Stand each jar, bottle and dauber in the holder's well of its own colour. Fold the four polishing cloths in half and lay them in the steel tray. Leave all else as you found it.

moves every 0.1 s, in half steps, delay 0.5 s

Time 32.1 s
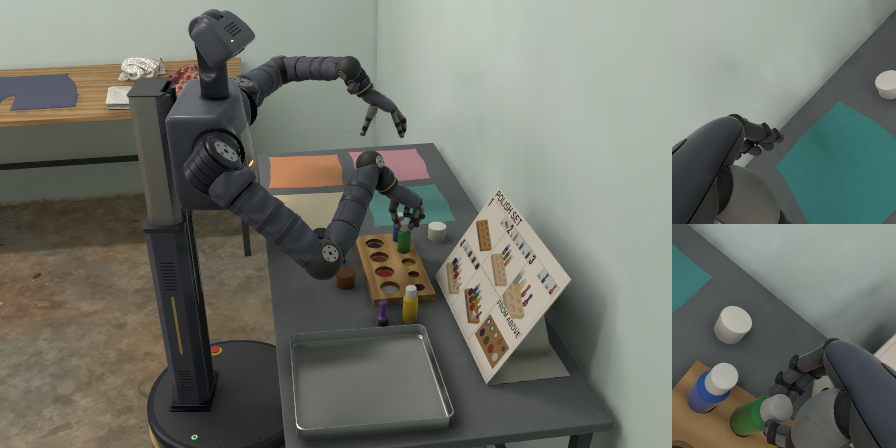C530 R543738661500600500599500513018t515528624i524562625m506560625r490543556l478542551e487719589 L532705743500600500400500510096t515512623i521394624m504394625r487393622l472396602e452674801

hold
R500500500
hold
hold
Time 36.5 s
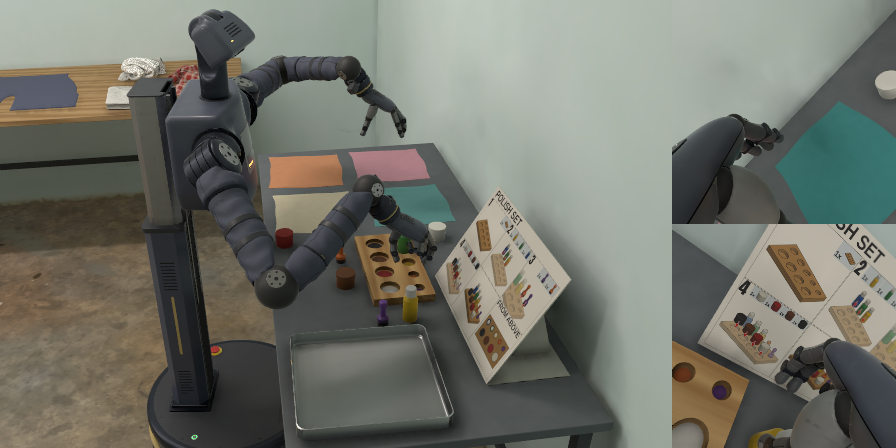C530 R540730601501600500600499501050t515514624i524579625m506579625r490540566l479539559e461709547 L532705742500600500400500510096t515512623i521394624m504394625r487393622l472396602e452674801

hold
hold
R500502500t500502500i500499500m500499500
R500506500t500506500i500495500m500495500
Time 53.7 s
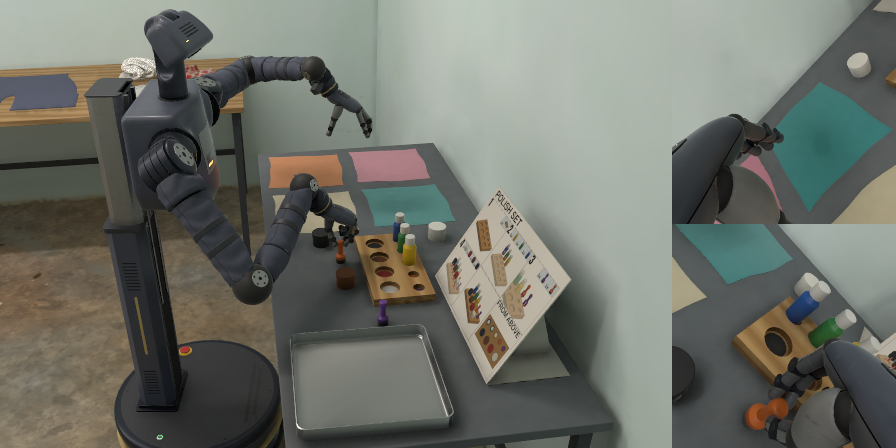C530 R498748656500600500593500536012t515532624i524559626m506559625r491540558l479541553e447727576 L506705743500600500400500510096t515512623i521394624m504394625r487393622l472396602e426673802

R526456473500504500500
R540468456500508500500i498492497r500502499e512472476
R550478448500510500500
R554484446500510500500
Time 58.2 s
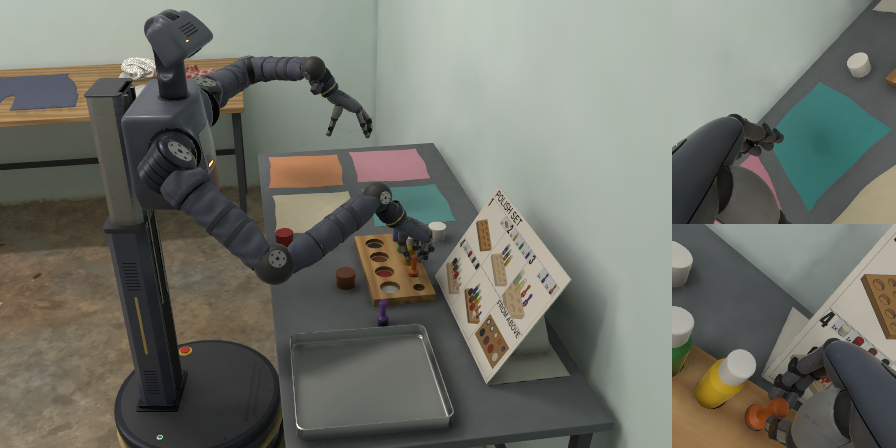C530 R546746632500600500599500513012t515532624i524559625m506559625r490543556l478542551e460716580 L506705743500600500400500510096t515512623i521394624m504394625r487393622l472396602e426673802

Rt502510497i499494498m500496499
Rt501503500i500498500m500499500
Rt500499500i500501500m500501500
Rt500498500i500502500m500502500
Rt500497500i500504500m500503500
Rt500496500i500505500m500505500
Rt500490500i499512500m500512500r500499502l500500503
Rt500492500r500498506l501498505
Rt500495500r500498504l501497506
Rr500498506l500499503
Rr500499505l500500502
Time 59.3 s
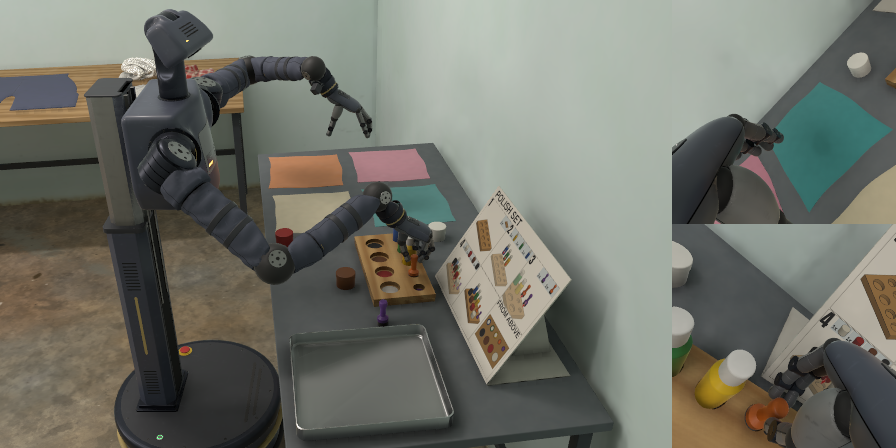C530 R546746632500600500599500513019t515529624i524562626m506562625r490543556l478542551e460716580 L506705743500600500400500510096t515512623i521394624m504394625r487393622l472396602e426673802

Rl500500502
hold
Rr500500501
Rl500500501
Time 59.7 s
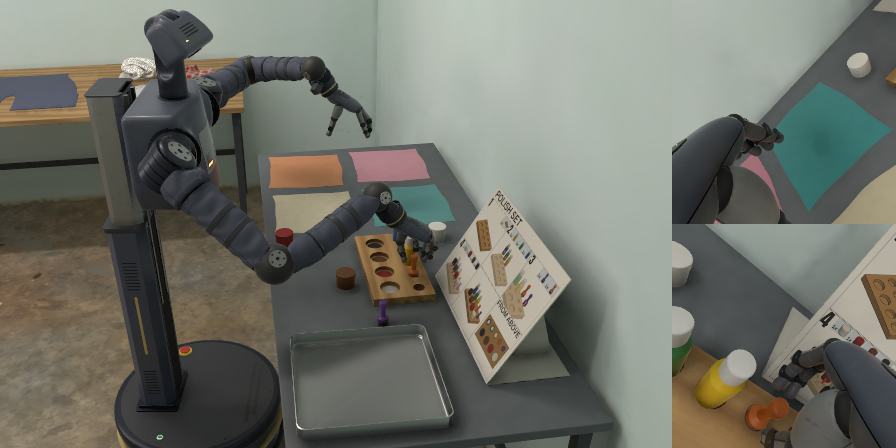C530 R546746632500600500599500513038t515521624i523573626m506573625r490541561l479540556e460716580 L506705743500600500400500510096t515512623i521394624m504394625r487393622l472396602e426673802

hold
Rl501499501
R500498500t500498500i500502500m500502500
R499488498
R497476497m500502500
R493464487501502502500
R488458476
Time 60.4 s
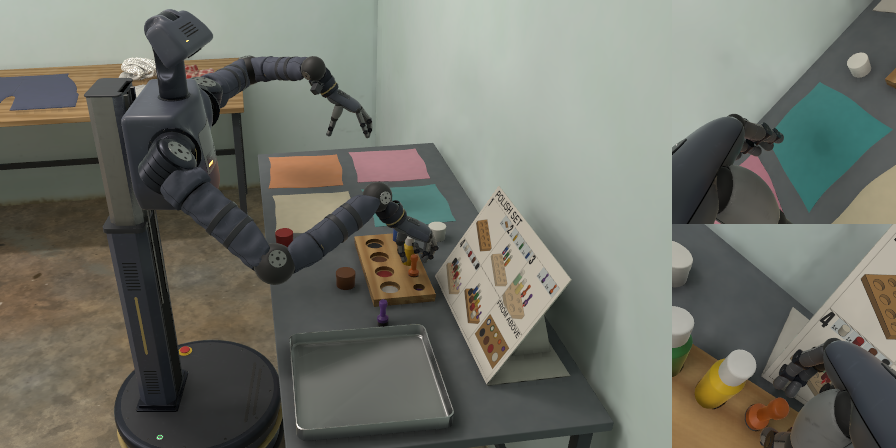C530 R546746632500600500599500513038t515520624i523573626m506573625r490540566l478539559e460716580 L506705743500600500400500510096t515512623i521394624m504394625r487393622l472396602e426673802

R480462456500504500500
R472474439500504500500
R467484430500506500500
R465490431501506502500
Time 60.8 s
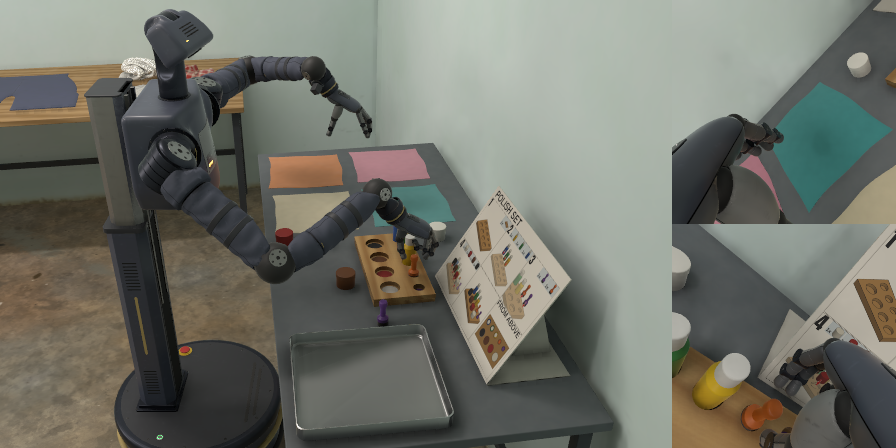C530 R546741631500600500599500512042t515519624i523575626m506575625r490540566l479539560e461714579 L506705743500600500400500510096t515512623i521394624m504394625r487393622l472396602e426673802

R465496431499506502500
R465500431498506501500
R463504431500506500500
R461506432500506500500
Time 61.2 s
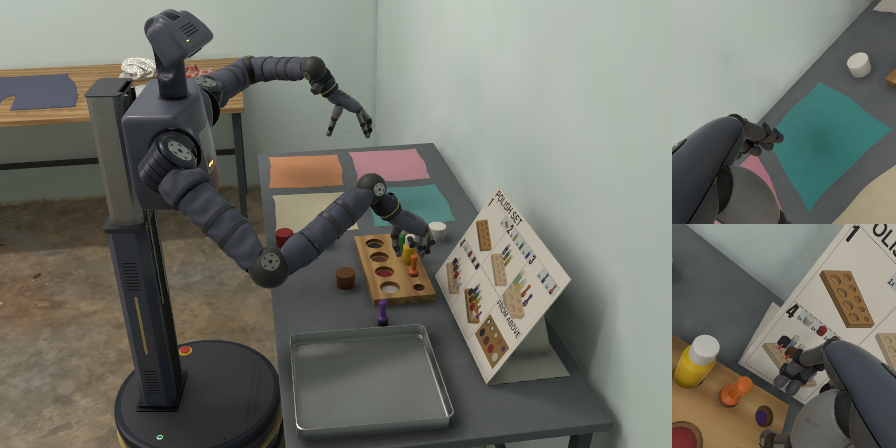C530 R540735619500600500600500509042t515519624i523575626m506575625r490540566l479539560e456713569 L506705743500600500400500510096t515512623i521394624m504394625r487393622l472396602e426673802

R461508432500506500500
R462512435501506502500
R467520447501504502500e452486461
R475524461500504500500
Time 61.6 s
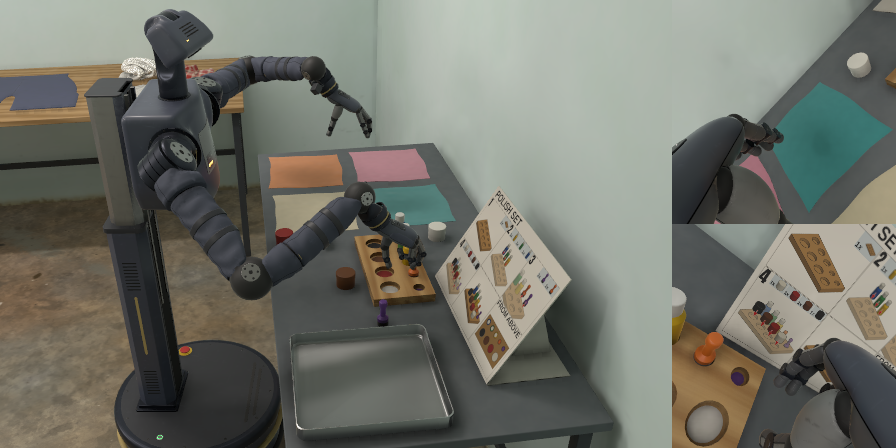C530 R533735604500600500600500504042t515519624i523575626m506575625r490540566l479539560e446712558 L506705743500600500400500510096t515512623i521394624m504394625r487393622l472396602e426673802

R483524475
R490520484500502500500
hold
hold
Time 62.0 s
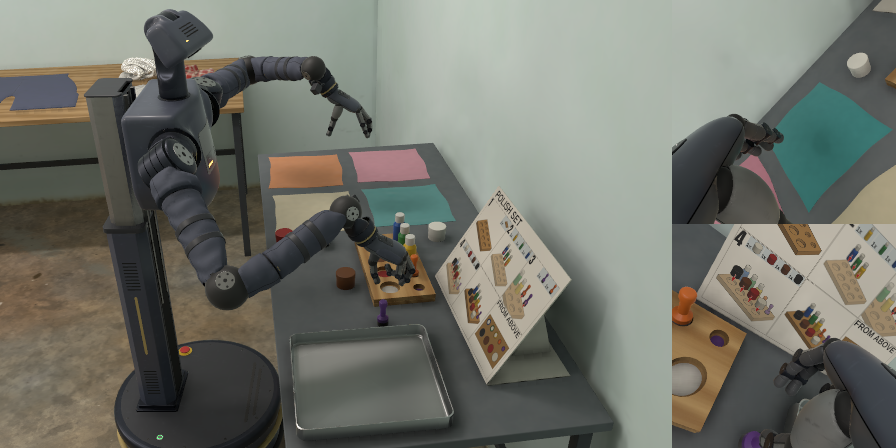C530 R525737590500600500600500500042t515518624i523575626m506575625r490540566l479539560e435710549 L506705743500600500400500510096t515512623i521394624m504394625r487393622l472396602e426673802

R500502500t500501500i500498500m500499500
R500514500t500502500
R500526500t500507499i500496499m500497499r500500499l500500499
R500532500t500501500i500498500m500499500r500500501l500501500
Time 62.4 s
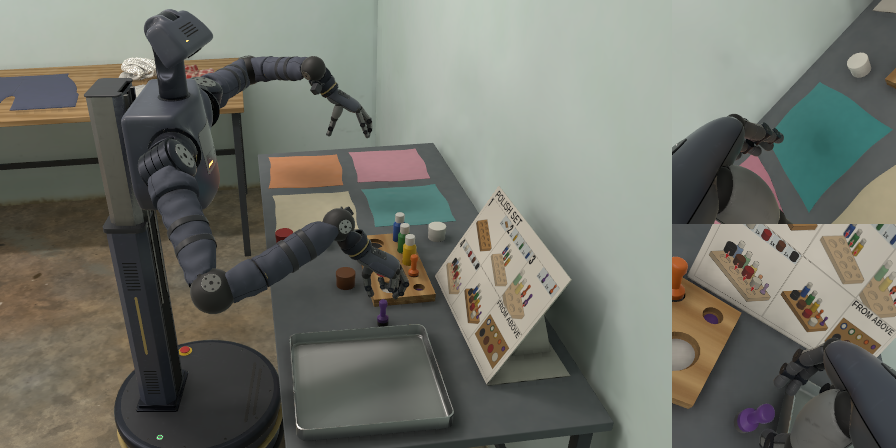C530 R523741587500600500600500499042t515518624i523575626m506575625r490540566l479539560e430710546 L506705743500600500400500510096t515512623i521394624m504394625r487393622l472396602e426673802

R502532499t500505499i500496499m500497499r500500499l500500499
R500520500t500501500i500498500m500497500r500500501l500500501
Rt500503500m500499500r499500500l500499500
Rt501507499i500497500m500497500r500501498l500500498
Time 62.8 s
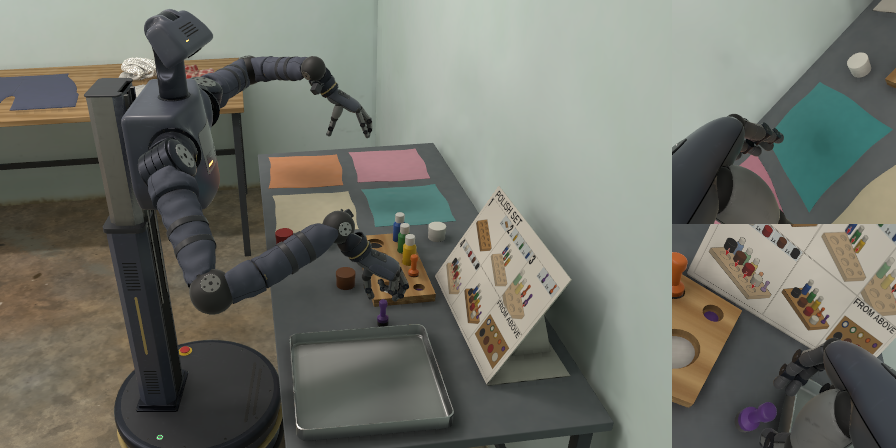C530 R523744587500600500600500499038t515521624i523573626m506574625r490540566l479539559e430711546 L506705743500600500400500510096t515512623i521394624m504394625r487393622l472396602e426673802

Rt500501500i500499500m500499500r500501500l500501500
Rt500501500i500497500m500497500r500500501l500500501
Rt499501501i500496500m500496500
hold
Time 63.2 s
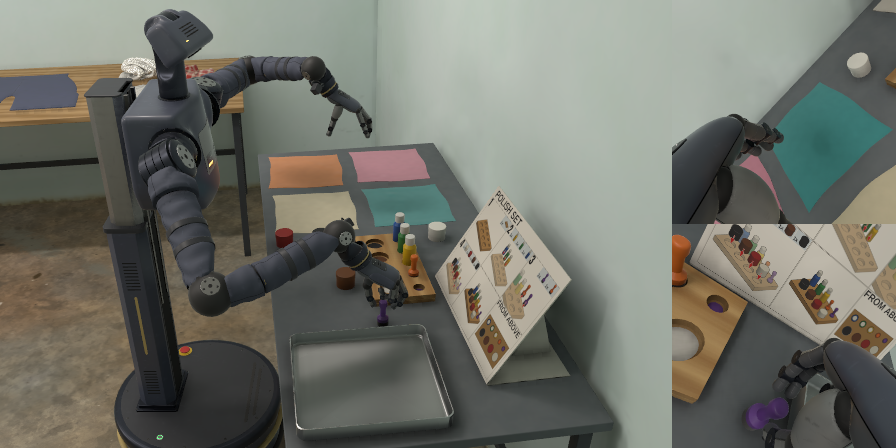C530 R523749587500600500600500499032t515524624i523570625m506571625r490540566l479539560e429712547 L506705743500600500400500510096t515512623i521394624m504394625r487393622l472396602e426673802

Rt500503500i500496500m500496500
Rt500504500i500496500m500496500
Rt500504500i500496500m500496500
Ri500496500m500496500
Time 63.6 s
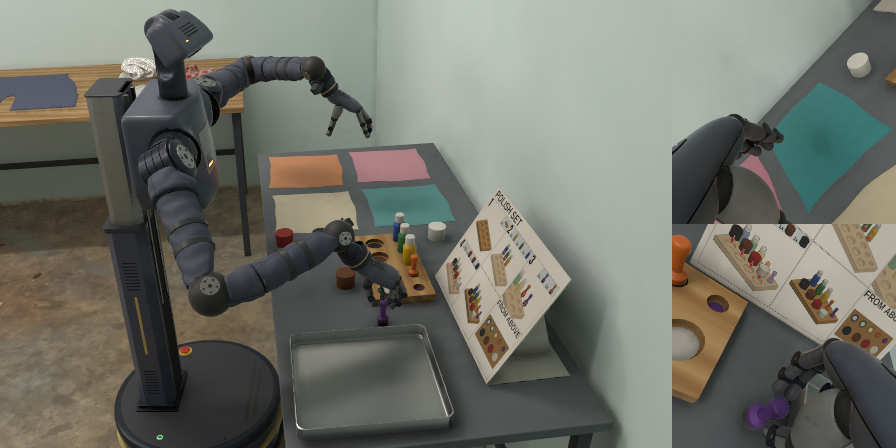C530 R523748587500600500600500499025t515527624i523567625m506568625r490540566l478539560e429712547 L506705743500600500400500510096t515512623i521394624m504394625r487393622l472396602e426673802

Rt500499500i500501500m500496500
Ri500501500m500496500
Rt500504499i500498500m500500499
Rt501511497i499495499m500499499r500500498l501501498
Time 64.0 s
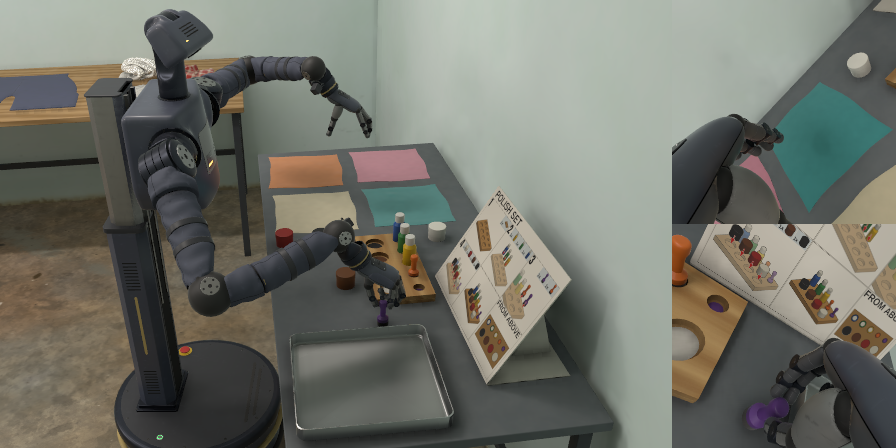C530 R523748587500600500600500499017t515531624i523562625m506563625r490540566l478539560e429712547 L506705743500600500400500510096t515512623i521394624m504394625r487393622l472396602e426673802

Rr500500497
Rt500507498r500500497l501500497
Rt500507498i500495498m500496498r500500497l501500497
Rt501509498i500494498r500500497
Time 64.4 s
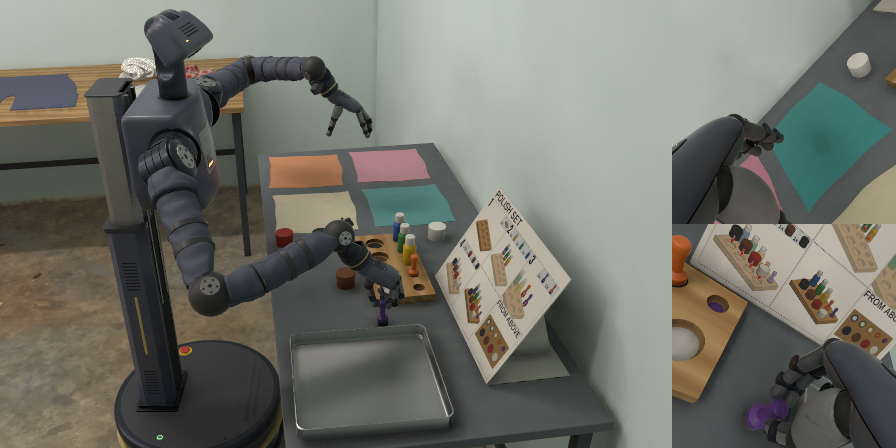C530 R523748587500600500600500499016t515530624i524562625m506560625r490540566l478539560e429712547 L506705743500600500400500510096t515512623i521394624m504394625r487393622l472396602e426673802

Rr500500497l500500498
Rr500500497l500500498
Rt501510497l500500498
Rm499496498r500501497l500501498
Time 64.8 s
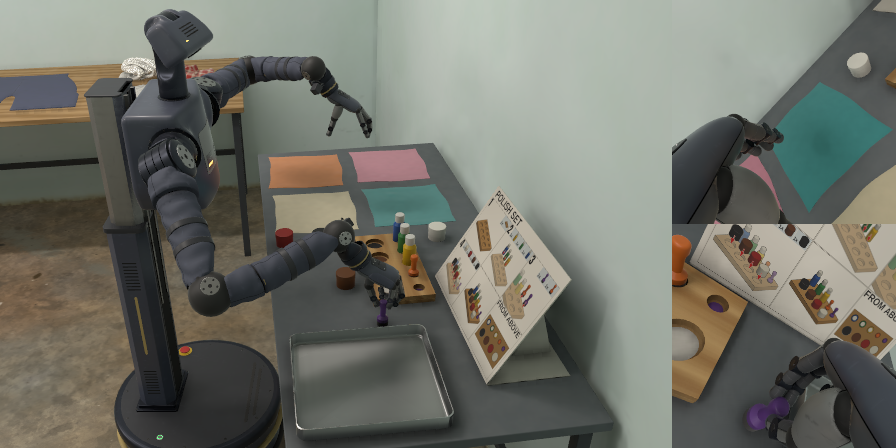C530 R523748587500600500600500499014t515533624i523561625m506561625r490540563l479539557e429712547 L506705743500600500400500510096t515512623i521394624m504394625r487393622l472396602e426673802

R500498500m499495498l500501498
R502488499t501510497i498494498
R502474501r500501499l500501499
R503458505t501511497l500501499
R509448512
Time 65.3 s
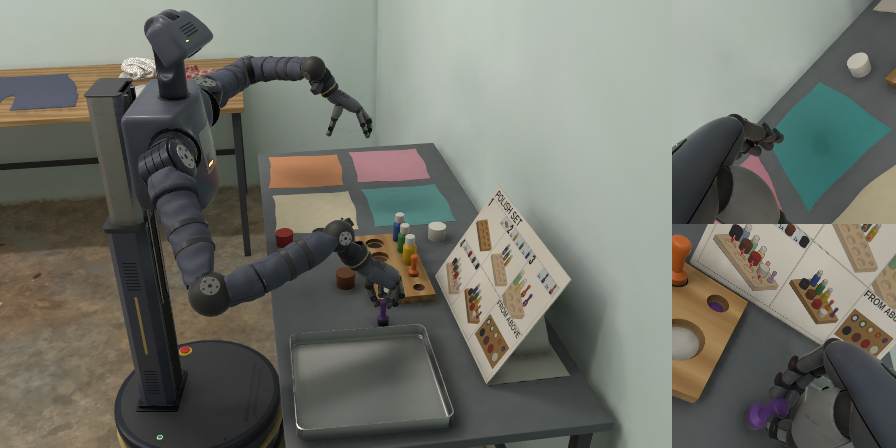C530 R523748587500600500600500499013t515533624i524560625m507561624r490540559l479540554e429712547 L506705743500600500400500510096t515512623i521394624m504394625r487393622l472396602e426673802

R524454529498496501500i499493498r499501499
R538466544498492501500
R545478554500490500500t501512496r500501499
R548486558500492500500m500495498r500501499
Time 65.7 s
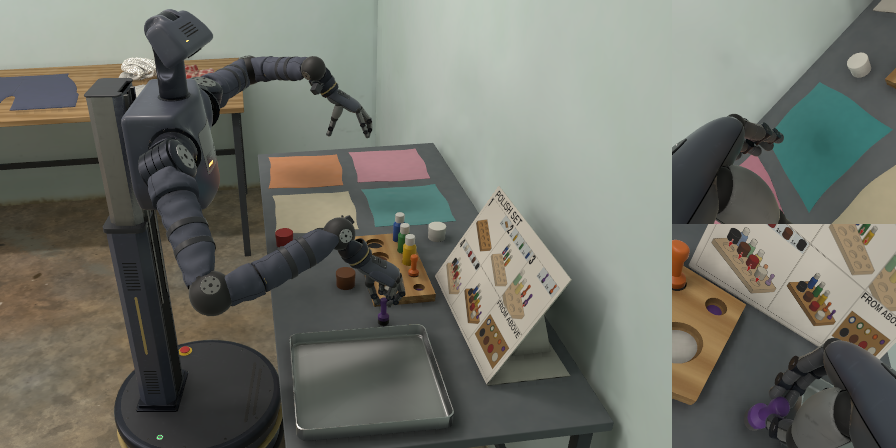C530 R523745587500600500600500499013t515533624i524560625m506561624r490541557l478541552e431711547 L506705743500600500400500510096t515512623i521394624m504394625r487393622l472396602e426673802

R548494558500490500500
R548498556500490500500m500494498
R550504555500492500500
R550506555499492498500
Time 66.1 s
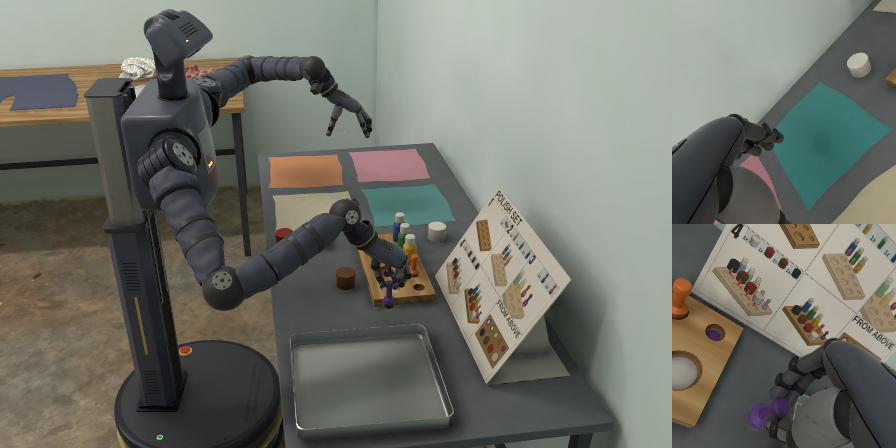C530 R529736594500600499600500502013t515533624i524560625m506561624r490542556l478542551e441711553 L506705743500600500400500510096t515512623i521394624m504394625r487393622l472396602e426673802

R541512547
R532518535
R521520524
R512518513
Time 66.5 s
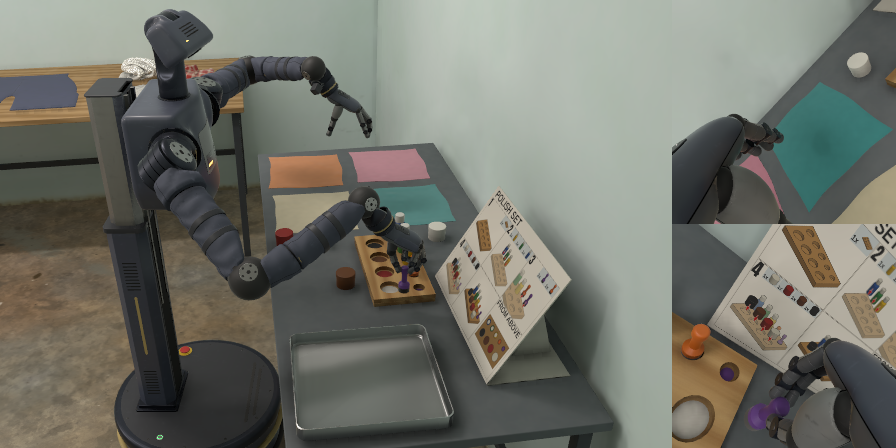C530 R539735606499600499600501509012t515534624i524560625m506561624r490543556l478542551e452711564 L506705743500600500400500510096t515512623i521394624m504394625r487393622l472396602e426673802

hold
R500504500
hold
hold
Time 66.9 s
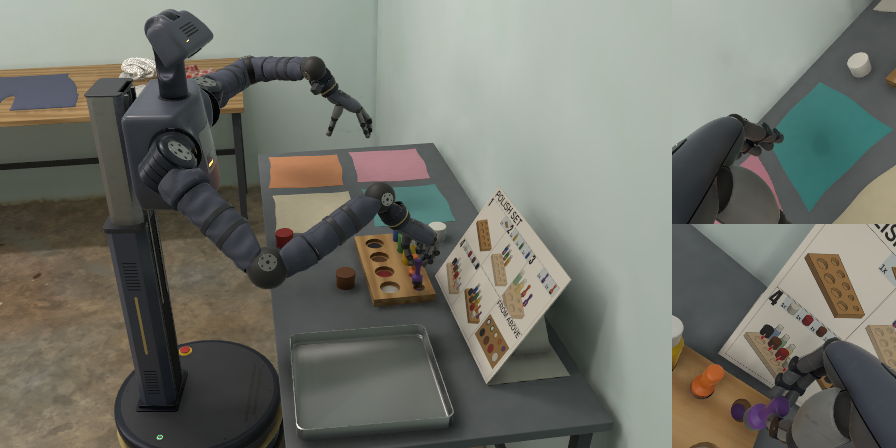C530 R548738615499600499599501512012t515534624i524560625m506561625r490543556l478542551e458712572 L506705743500600500400500510096t515512623i521394624m504394625r487393622l472396602e426673802

R500500500
R499502502
R499504502
R497506503
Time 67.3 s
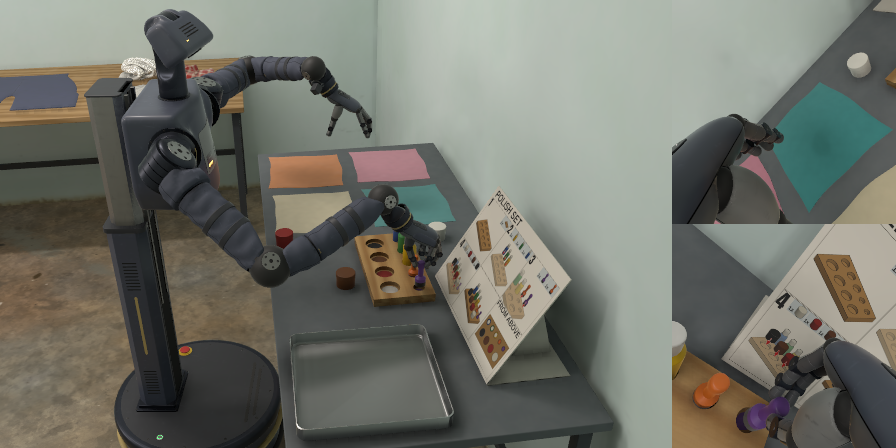C530 R549740616500600499599500512012t515534624i524560625m506561625r490543556l478542551e458712573 L506705743500600500400500510096t515512623i521394624m504394625r487393622l472396602e426673802

R497506503
R499508502
R501510502
R500512500
R500512500
R500510500
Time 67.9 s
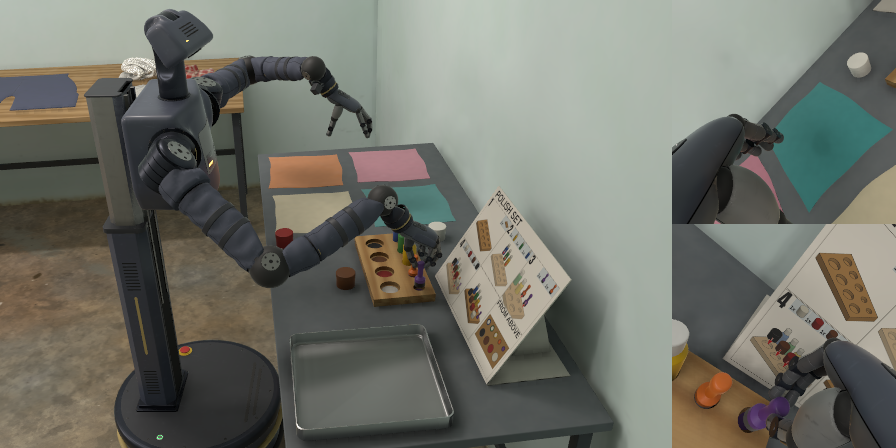C530 R548741617500600499599500512012t515534624i524560625m506561625r490543556l478542551e458713573 L506705743500600500400500510096t515512623i521394624m504394625r487393622l472396602e426673802

R498510501i498492498
R498510501
R500510500
hold
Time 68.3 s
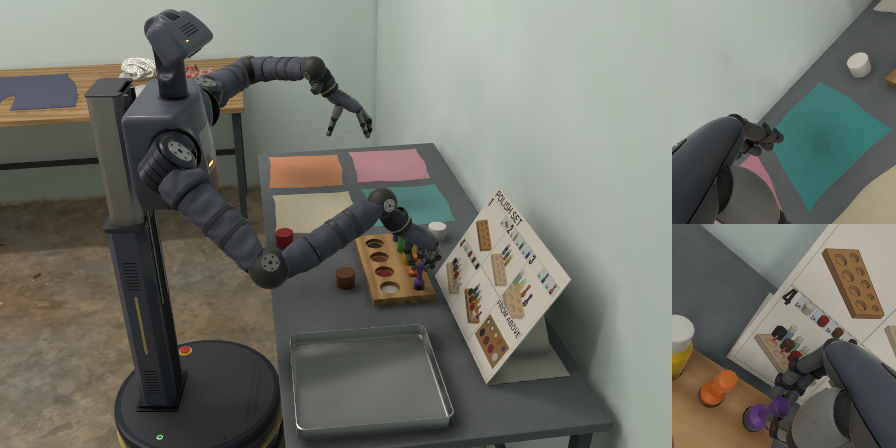C530 R548743617500600499599500512012t515534624i524560625m506561625r490543556l478542551e457714573 L506705743500600500400500510096t515512623i521394624m504394625r487393622l472396602e426673802

R500508500
hold
R500500500
hold
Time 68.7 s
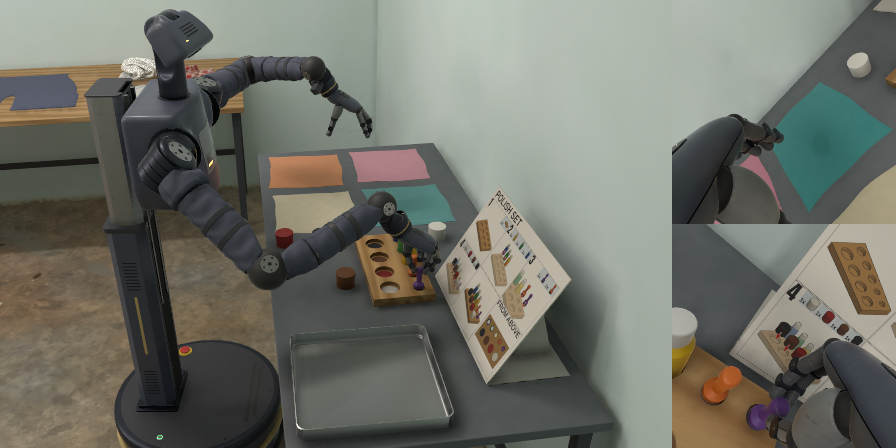C530 R548745617500600499599500512012t515533624i523560626m506560625r490543556l478542551e457715573 L506705743500600500400500510096t515512623i521394624m504394625r487393622l472396602e426673802

hold
hold
hold
hold
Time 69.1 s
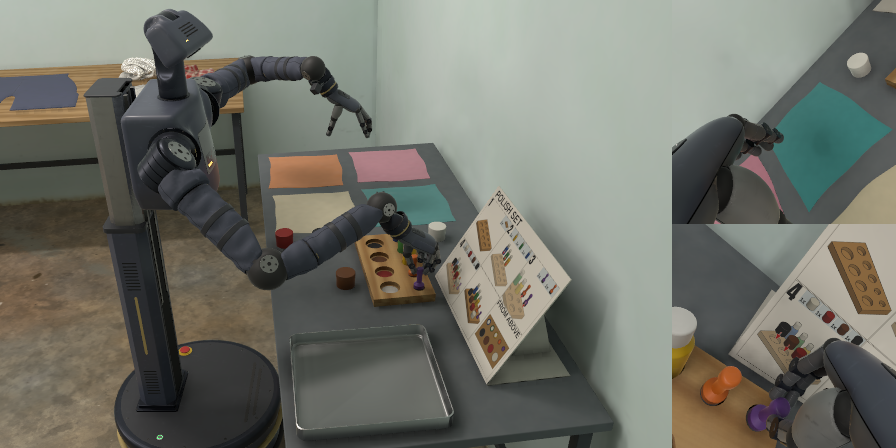C530 R548745617500600499599500512012t514533624i523560626m506560624r490543556l478542551e457715573 L506705743500600500400500510096t515512623i521394624m504394625r487393622l472396602e426673802

Rt502510497i499494497m500496498
Rt501504499i500498499m500498499
Rt500499500i500501500m500501500
Rt500498500i500502500m500502500
Rt500497500i500503500m500503500
Rt500496500i500504500m500504500
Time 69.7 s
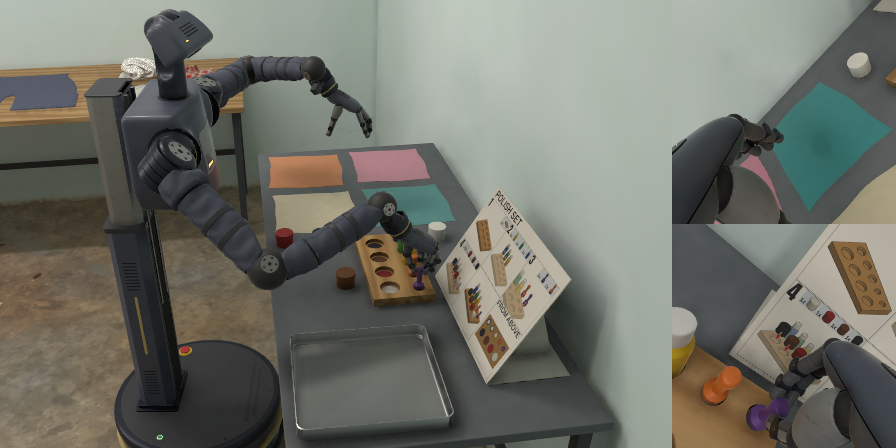C530 R548745617500600499599500512012t514533624i523560626m506560624r490543556l478542551e457715573 L506705743500600500400500510096t515512623i521394624m504394625r487393622l472396602e426673802

Rt500490500i500512500m500511500r500499502l501498502
Ri500510500m500509501r500498506l501498506
Rr500499505l500499504
Rr500499503l500499503
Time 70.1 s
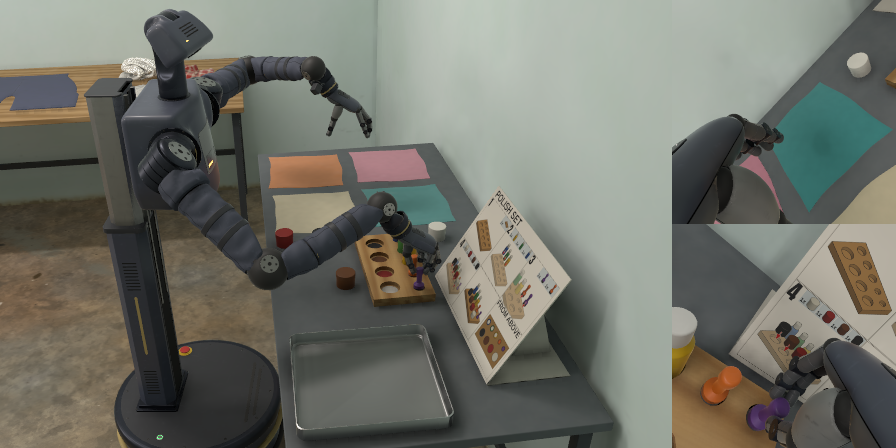C530 R548745617500600499599500512017t514531624i523562625m506562624r490543556l478542551e457715573 L506705743500600500400500510096t515512623i521394624m504394625r487393622l472396602e426673802

Rr500500502l500500502
Rr500500502
Rr500500502l501500502
Rr500500502
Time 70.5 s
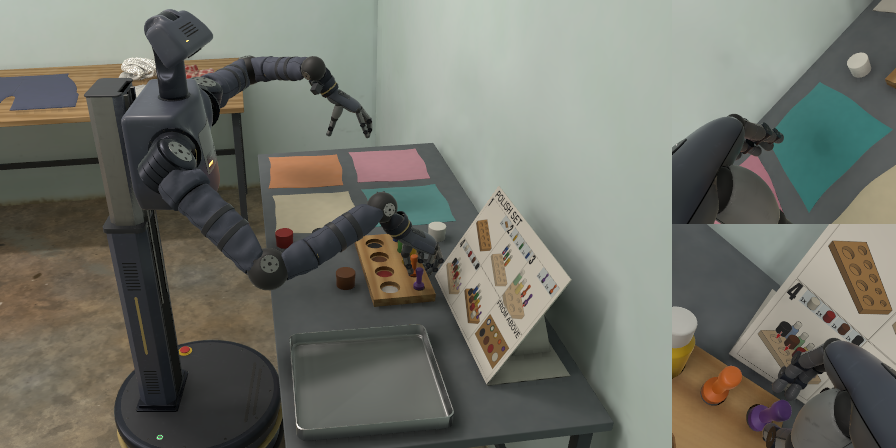C530 R548746617500600499599500512036t514522624i523572625m506572625r490541560l479539555e457715573 L506705743500600500400500510096t515512623i521394624m504394625r487393622l472396602e426673802

Rr500500502l500500502
Rr500500502
R498490501l500500501
R498478501502500499500r500499501
R494462500502498499500
R486456502t501496500i500503500m500504500
R466460505500498500500t501488500i500512500m500513500
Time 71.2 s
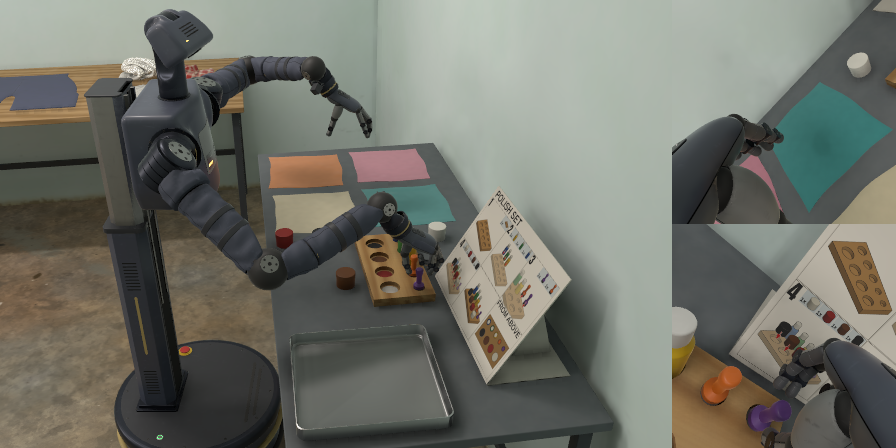C530 R548746617500600499599500512038t514520624i523573625m506573625r490541565l478539559e457715573 L506705743500600500400500510096t515512623i521394624m504394625r487393622l472396602e426673802

R447474510501496502500t500485500i500515500m500516500
R435486511
R431490512500496500500t500494500
R431496514500496500500
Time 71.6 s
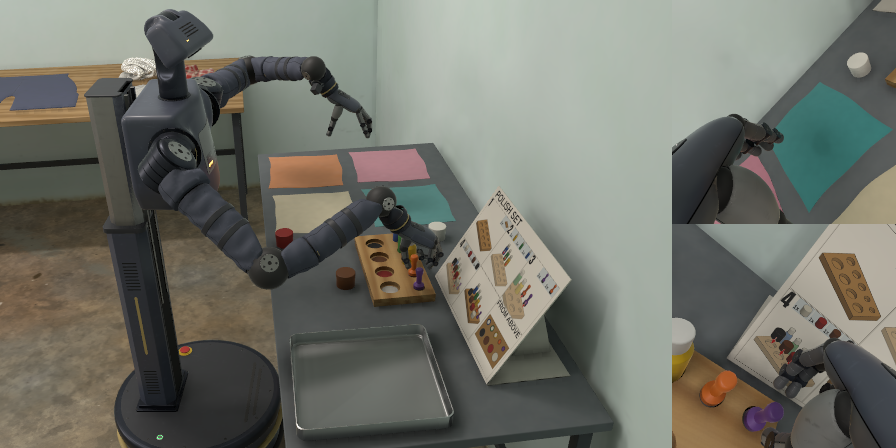C530 R547739617500600500599500513040t515520624i523574625m506574625r490540566l479539560e457713572 L506705743500600500400500510096t515512623i521394624m504394625r487393622l472396602e426673802

R432502516501496502500
R432508518501494502500
R435510519501494502500
R435514519501494502500
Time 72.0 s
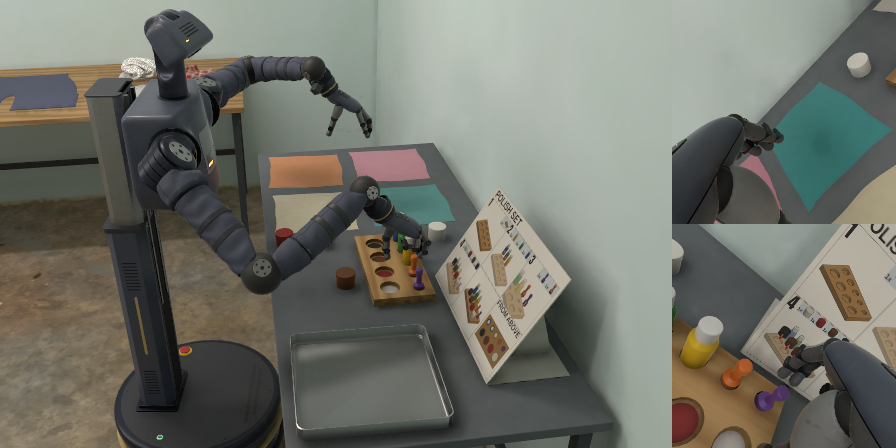C530 R534734620501600500599499515069t515505624i523589625m506589625r490540566l479539560e452715567 L506705743500600500400500510096t515512623i521394624m504394625r487393622l472396602e426673802

R437518519500494500500
R439526518500494500500
R442532517501494502500e467510484
R454538512
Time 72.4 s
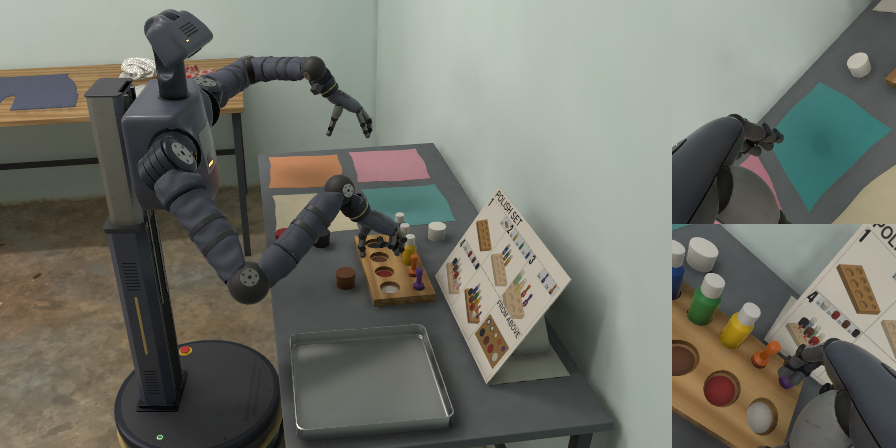C530 R519736623500600500598500519070t515504624i523589625m506589625r490540566l479539560e445718562 L506705743500600500400500510096t515512623i521394624m504394625r487393622l472396602e426673802

R469538508500498500500
R481534505
R488524503500498500500
R494512502
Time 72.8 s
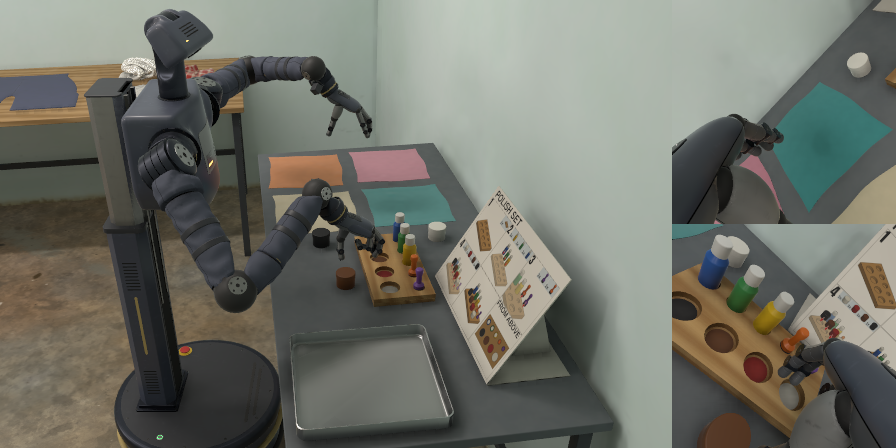C530 R506741627500600501597500523070t515504624i523589625m506589625r490540566l479539560e438721559 L506705743500600500400500510096t515512623i521394624m504394625r487393622l472396602e426673802

hold
hold
R500514500t500504500i500499500m500499500
R502528499t500509500i500497500m500497499r500500499l500500499
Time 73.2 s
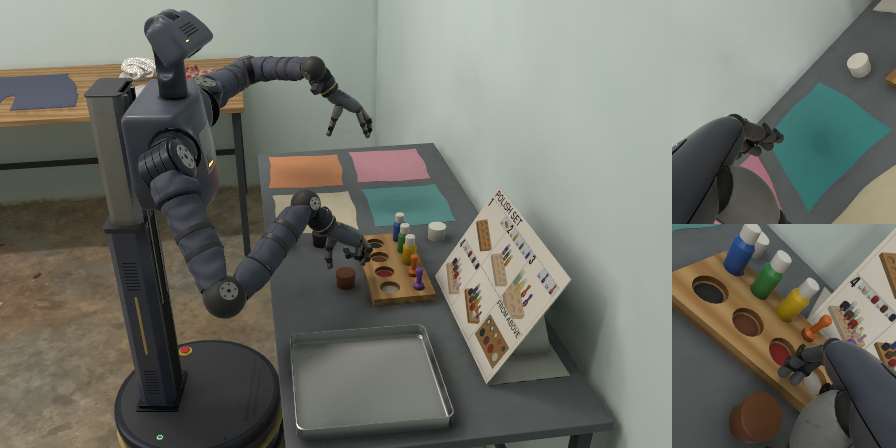C530 R501748628500600500597500524070t515504624i523589625m506589625r490540566l479539560e433723558 L506705743500600500400500510096t515512623i521394624m504394625r487393622l472396602e426673802

R500536500t500504500i500499500m500499500r500501500l501500500
R502532499498500501500t500499500i500499500m500498500r500500501
R500520500r500500501l500500501
hold
